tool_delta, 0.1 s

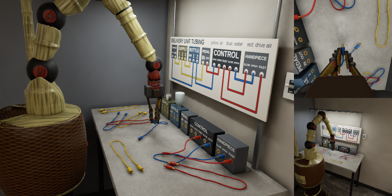R 44 408 1121, 3 100 1, -97 3 -24, 13. Base. Camera 516, 0 26 97, 100 -2 0

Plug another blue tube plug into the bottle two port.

R477481498501497461487 B500500500
